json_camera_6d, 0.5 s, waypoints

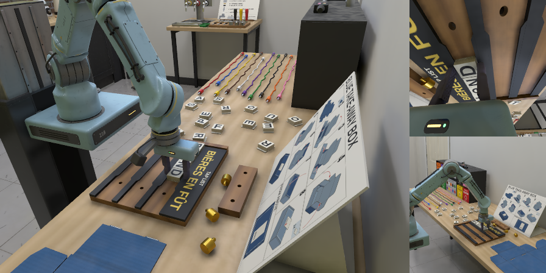R -89 84 743, 3 87 50, -92 -16 34, 42. Base. Camera 473, -4 -87 -49
{"arm": {"position": [-0.089, 0.084, 0.743], "rotation": [-0.379, 0.471, -0.797, -0.925, -0.164, 0.343], "gripper": 0.042}, "base": [0.000, 0.000, 0.000]}

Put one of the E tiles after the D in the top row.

{"arm": {"position": [-0.046, 0.028, 0.785], "rotation": [-0.401, 0.466, -0.789, -0.915, -0.169, 0.365], "gripper": 0.042}, "base": [0.000, 0.000, 0.000]}
